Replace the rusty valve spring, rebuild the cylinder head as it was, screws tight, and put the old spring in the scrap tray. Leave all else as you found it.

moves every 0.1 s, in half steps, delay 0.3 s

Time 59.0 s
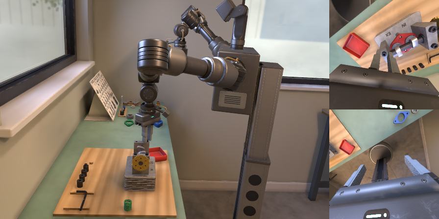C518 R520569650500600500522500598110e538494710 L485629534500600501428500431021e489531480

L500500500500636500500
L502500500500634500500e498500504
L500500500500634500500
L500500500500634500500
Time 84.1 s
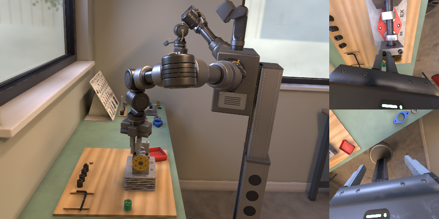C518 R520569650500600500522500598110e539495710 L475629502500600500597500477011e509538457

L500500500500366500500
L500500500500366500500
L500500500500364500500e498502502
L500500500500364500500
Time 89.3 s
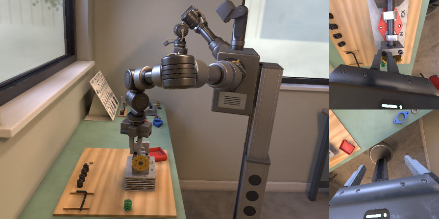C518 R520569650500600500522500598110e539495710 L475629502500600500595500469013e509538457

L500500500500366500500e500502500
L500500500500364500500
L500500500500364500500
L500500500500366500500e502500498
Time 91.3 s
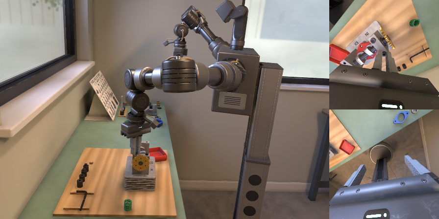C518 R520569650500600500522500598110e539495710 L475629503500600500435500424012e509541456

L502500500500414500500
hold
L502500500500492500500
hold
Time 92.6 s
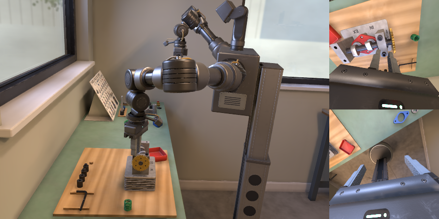C518 R520569650500600500522500598110e539495710 L475629502500600500451500413022e509541456

L500498500500634500500
L500500502500634500500
L500500500500634502500
L500500500500636502500e500494502
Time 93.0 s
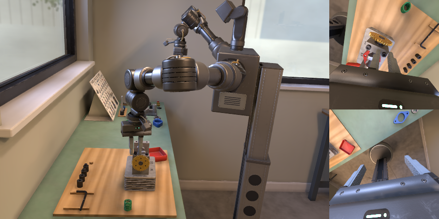C518 R520569650500600500522500598110e539495710 L475629502500600500401500484022e509540457

L500500500500634500500
L500500500500634500500
L502500500500634500500
L500500500500636500500e500494500
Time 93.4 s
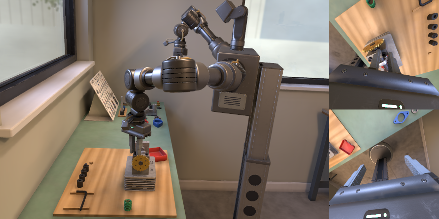C518 R520569650500600500522500598110e539495710 L475629502500600500426500567022e509540456

L500500500500636500500
L500500500500634502500
L500500500500634502500e500496502
L500500500500634500500
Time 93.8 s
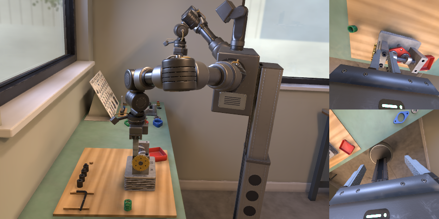C518 R520569650500600500522500598110e539495710 L475629502500600500506500600022e509540457

L500498500500634500500
L500500500500634500500e502496498
L500500500500636500500
L500500502500618500478
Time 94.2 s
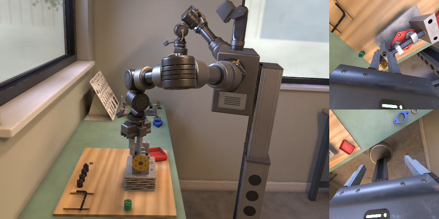C518 R520569650500600500522500598110e539495710 L475629502500600500582500558022e509538457

L502500500500536500500
L502500500500440500500e500500500
L500500500500380500500
L500500500500366500500
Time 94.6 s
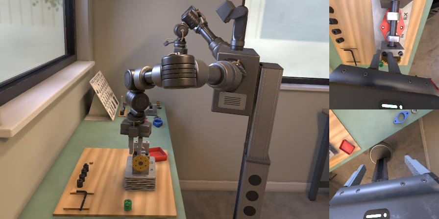C518 R520569650500600500522500598110e539495710 L475629502500600500597500475022e509538457

L500500500500366500500e500502500
L500500500500364500500
L500500500500366500500
L500500500500366500500e502502496
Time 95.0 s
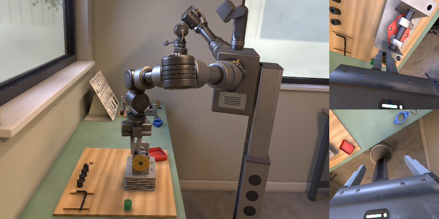C518 R520569650500600500522500598110e539495710 L475629502500600500595500530012e509539457

L500500500500364500500
L500500500500364500500
L500500500500364500500e500500500
L500500500500366500500
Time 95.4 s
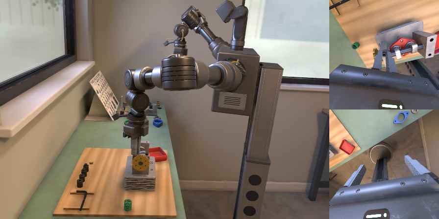C518 R520569650500600500522500598110e539495710 L475629503500600500536500593012e509539457

L500500500500366500500
L500500500500366500500
L500500500500364500500e500500500
L500500498500364500500
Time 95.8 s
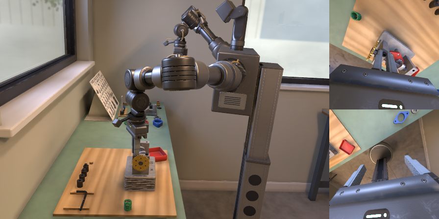C518 R520569650500600500522500598110e539495710 L475629503500600500449500586012e509539457

L500498498500366500500
L500498498500366500500e502502498
L500498498500366500500
L500498498500366500500
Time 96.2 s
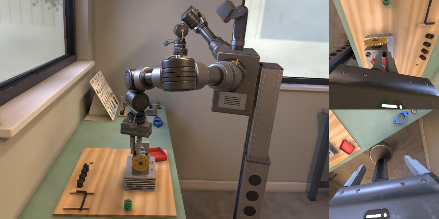C518 R520569650500600500522500598110e539495710 L475629503500600500401500514012e509540457

L500498500500366500500e500500500
L500498500500364500500
L500498500500364500500
L500498500500372500500
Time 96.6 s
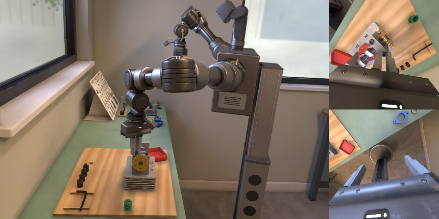C518 R520569650500600500522500598110e539495710 L475629503500600500427500432012e509541457

L500498500500416500500e500498500
L502500500500462500500
hold
hold
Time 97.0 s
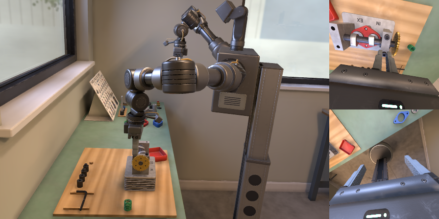C518 R520569650500600500522500598110e539495710 L475629503500600500507500400012e509542456

hold
L500500500500550500510
L500500500500600500509
L500500500500632500500e500496500
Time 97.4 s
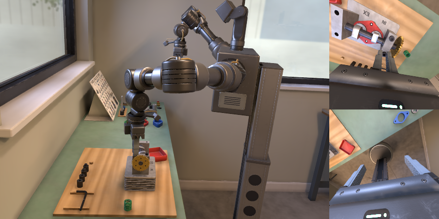C518 R520569650500600500522500598110e539495710 L475629503500600500524500403012e509541456

L500498500500634500500
L500498500500636500500
L500500500500636500500e500496500
L502500500500634500500
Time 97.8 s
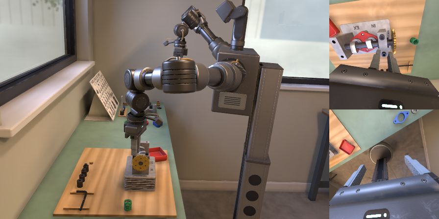C518 R520569650500600500522500598110e539495710 L475629502500600500462500407021e509541456

L500500500500634500500
L500500500500634500500e500496500
L500500500500634500500
L500498500500636502500
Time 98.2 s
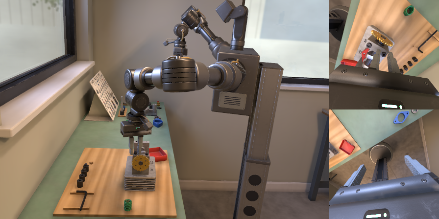C518 R520569650500600500522500598110e539495710 L475629502500600500404500472021e509540457

L500498502500636502500e502496498
L500500500500636500500
L500500500500634500500
L502500500500634500500e498494504
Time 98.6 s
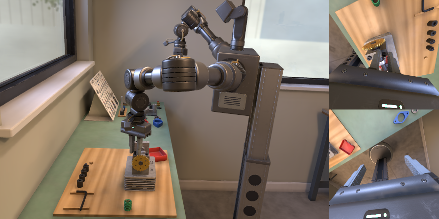C518 R520569650500600500522500598110e539495710 L475629502500600500418500558021e509540457

L500500500500636500500
L500500500500636500500
L500500500500636500500
L500500500500634500500e500498500
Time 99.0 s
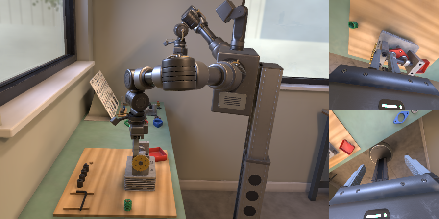C518 R520569650500600500522500598110e539495710 L475629502500600500494500600021e509540457

L500500500500634500500
L502500500500634500500e502492498
L502498500500634500500
L500498500500634500500
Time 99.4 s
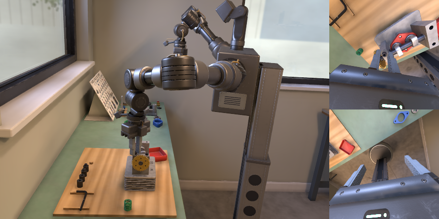C518 R520569650500600500522500598110e539495710 L475629502500600500575500567021e509539457

L500500502500618500479e500496500
L500500500502536500500
L500500500502442500500
L500498500500382500500e500500500
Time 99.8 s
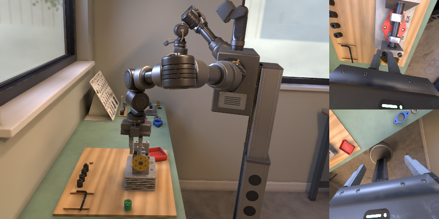C518 R520569650500600500522500598110e539495710 L475629502500600500599500484021e509538457

L500498500500366500500
L500498500500364500500
L500498500500364500500e500502500
L500498500500366500500
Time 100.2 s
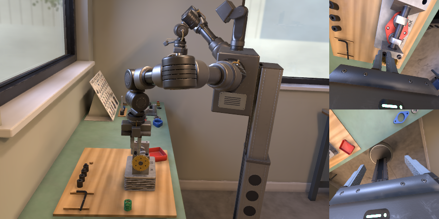C518 R520569650500600500522500598110e539495710 L475629502500600500598500519012e509539457

L500498500500366500500
L500498500500364500500e500500500
L500498500500364500500
L500498500500366500500
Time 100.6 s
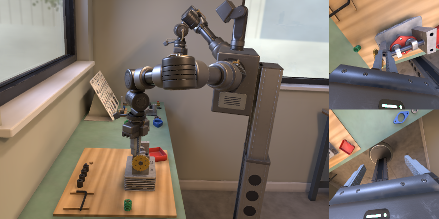C518 R520569650500600500522500598110e539495710 L475629503500600500546500589012e509539457

L500498500500366500500
L500498500500366500500e500500500
L500498500500366500500
L500498500500366500500
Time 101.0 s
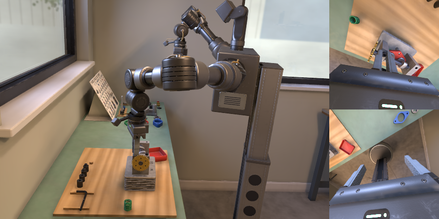C518 R520569650500600500522500598110e539495710 L475629503500600500459500591012e509540457

L500498500500366500500e500500500
L500498500500364500500
L500498500500364500500
L500498500500366500500e502500496
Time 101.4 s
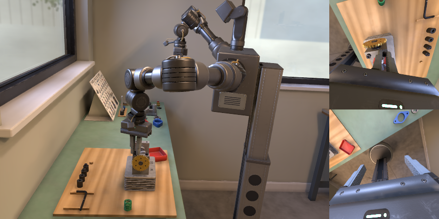C518 R520569650500600500522500598110e539495710 L475629503500600500403500525012e509540457

L500498500500366500500
L500496500500366500500
L500496500500366500500e500500500
L500496500500366500500
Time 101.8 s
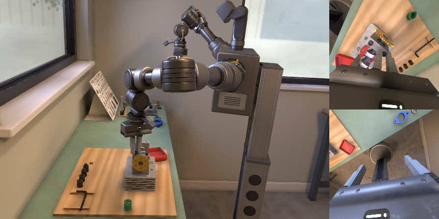C518 R520569650500600500522500598110e539495710 L475629503500600500420500440012e509541457

L500496500500374500500
L502498500500414500500
hold
hold
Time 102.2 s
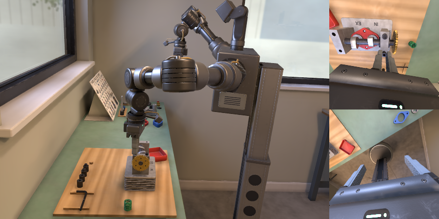C518 R520569650500600500522500598110e539495710 L475628503500600500497500400012e509540457

hold
L500492500
L500482500
L500472500
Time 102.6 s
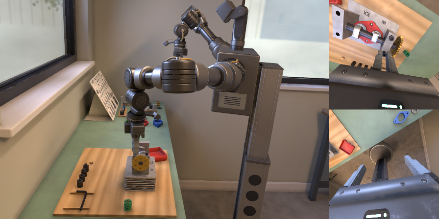C518 R520569650500600500522500598110e539495710 L475628503500600500523500403012e509541456

L500466500500506500500
L494456502500534500500e504468502
L486452503500568500500e499458508
L462472506500596500500e483464521
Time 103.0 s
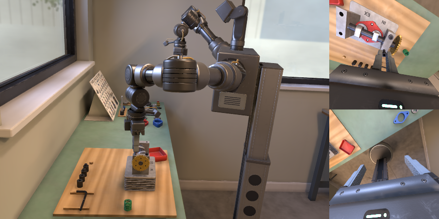C518 R520569650500600500522500598110e539495710 L475624502500600500523500403012e510540456

L439500508500608500500e466480532
L425526509500612500500e453492541
L421538509500614500500e451500543
L423544509500614502500e449510547
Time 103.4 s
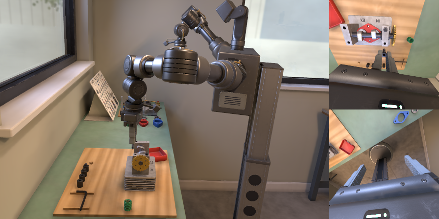C518 R520569650500600500522500598110e539495710 L471617503500600500477500403012e509534458

L425546509500614502500
L425544509500614502500
L425544509500614502500
L423544509500614502500e452530553
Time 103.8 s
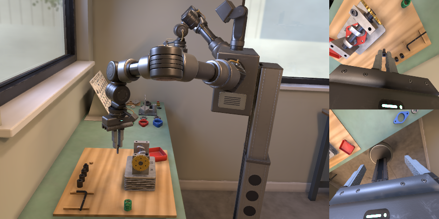C518 R520570650500600500522500598110e539495710 L456625505501600500416501445012e500534466

L423544511500614502500e454540553
L425546509500614502500e456544555
L427546509500614502500e456542565
L427544509500614502500e457542571
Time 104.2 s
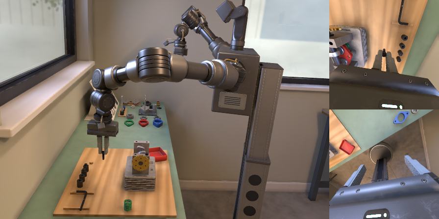C518 R520569650500600500522500598110e539495710 L441633506501600500402501518012e490537477

L429544511500612502500e459544574
L445544508500600500500e468548566
Re500500500 L464542506500580500500e479542549
L484534501500550500500
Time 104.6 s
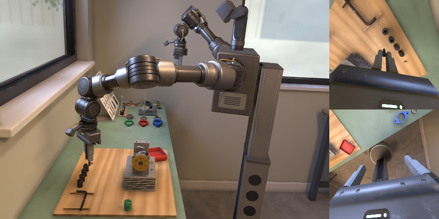C518 R520569650500600500522500598110e539495710 L427642508500600500442500581012e481545489

L494520500
L502514498
hold
hold
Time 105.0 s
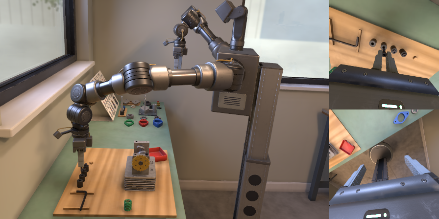C518 R520569650500600500522500598110e539495710 L420649509501600500485500599012e476553500

hold
hold
hold
hold
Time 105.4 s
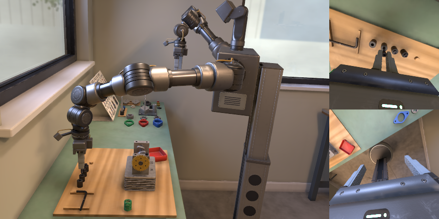C518 R520569650500600500522500598110e539495710 L420650509500600500485500599012e476554500

hold
L500500500
L500504500
L500508500
L500512500
L500512500
L500512500
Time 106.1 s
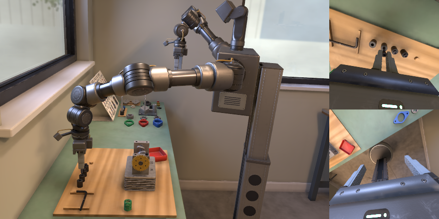C518 R520569650500600500522500598110e539495710 L420650509500600500485500599012e476554500

L500510500
L500512500
L500512500
L500512500
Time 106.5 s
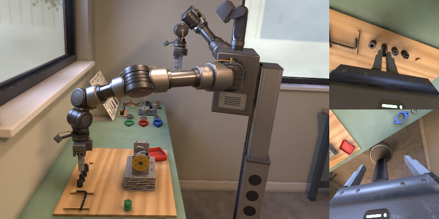C518 R520569650500600500522500598110e539495710 L420653509500600500485500599012e476556501

L500512500
L502512500
L502512500
L500510500
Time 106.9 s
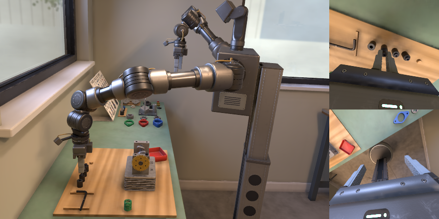C518 R520569650500600500522500598110e539495710 L420655509500600500485500599012e476558501

L500512500
L500510500
hold
hold
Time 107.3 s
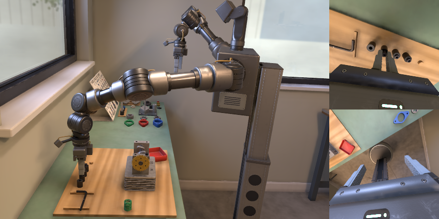C518 R520569650500600500522500598110e539495710 L420658509500600500485500599012e476560502

hold
L500498500500500500510
L500498500500500500509
hold
hold
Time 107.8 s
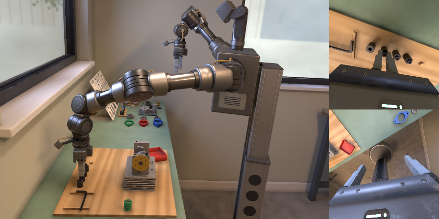C518 R520569650500600500522500598110e539495710 L420659509500600500485500599012e476561502

L500494500
L500482500
L512466499500518500500
L532448496500548502500e520452439
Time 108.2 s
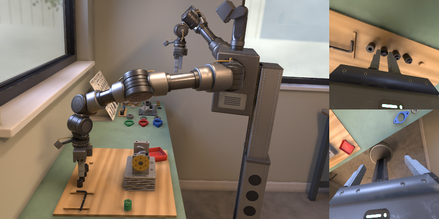C518 R520569650500600500522500598110e539495710 L420659509500600500485500599021e476561502

L563434494500578500500
L591428492500598500500e551434395
L607426489500608500500e561438396
L613426489502612500500
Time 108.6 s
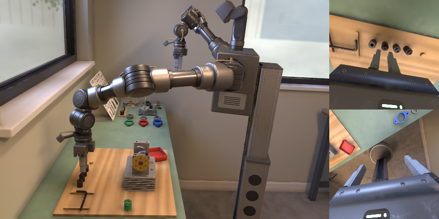C518 R520570650500600500522500598110e539495710 L424652509500600500504500600021e477555497

L613426489500614498500
L615428489500614498500
L615432489500614498500
L619438490500612498500
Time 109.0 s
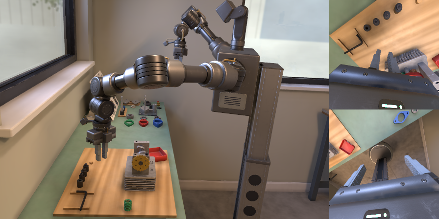C518 R520569650500600500522500598110e539495710 L444637507499600500568501573021e488543478

L623452488498612498500e572482439
L627468488498610498500
L611490489498600498500
L583510493498586496500
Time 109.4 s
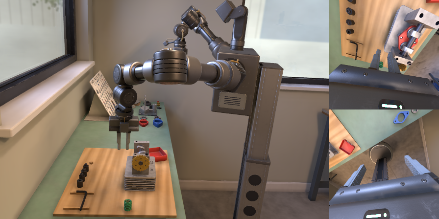C518 R520569650500600500522500598110e539495710 L466624505499600500600501506021e503536463

L548522495500560496500
L522524497500530498500
L506516500
hold
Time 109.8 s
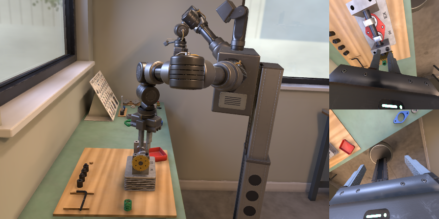C518 R520569650500600500522500598110e539495710 L485623503499600500584501446021e514537454

L500502500500500498500
hold
L500500500
hold
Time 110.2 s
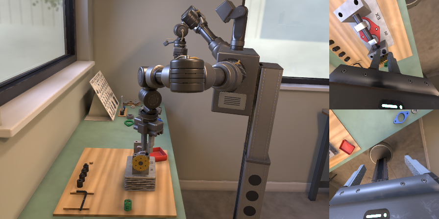C518 R520569650500600500522500598110e539495710 L487626503499600500580501439021e515539453

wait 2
L500504500500534500500
L500510500500562500500e498500500
L500512500500554500500e496498504
L500512500
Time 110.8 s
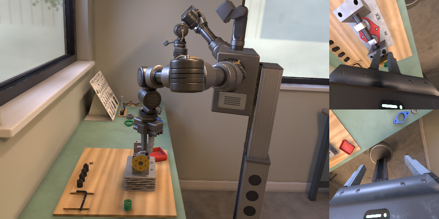C518 R520569650500600500522500598110e539495710 L487626503500600500579500439021e515539453

L500508500500506502500
L500504500500500500479
L500500500500500500500
hold
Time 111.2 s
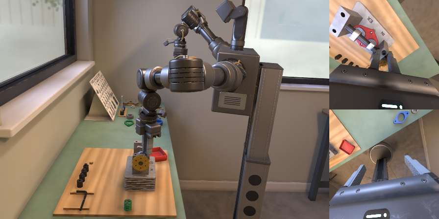C518 R520569650500600500522500598110e539495710 L486628503500600500558500418021e514539453

L502500500
L502500500
hold
hold
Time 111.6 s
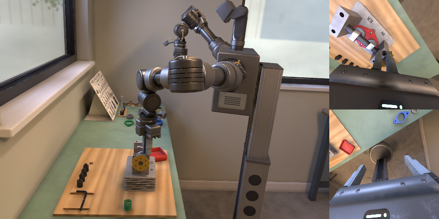C518 R520569650500600500522500598110e539495710 L486628503500600500558500418012e514540453

L502500500500450500500
L502500500500400500500
L502500500500370500500e500500500
L500500500500368500500
L500500500500366500500
